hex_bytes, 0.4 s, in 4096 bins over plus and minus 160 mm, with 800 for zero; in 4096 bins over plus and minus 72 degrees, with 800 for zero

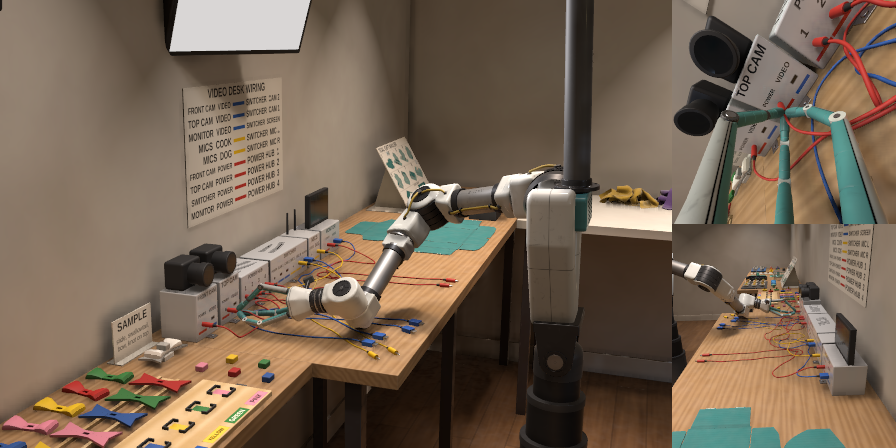R -236 676 1983, -91 23 34, 22 97 -8, 1, tips 0 -6 199, 6 6 197, -5 4 196. Base. Camera 717, 0 22 98, 100 0 0

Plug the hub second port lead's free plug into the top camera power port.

8177EF83E800800800D92800800800800800800800800800800800800
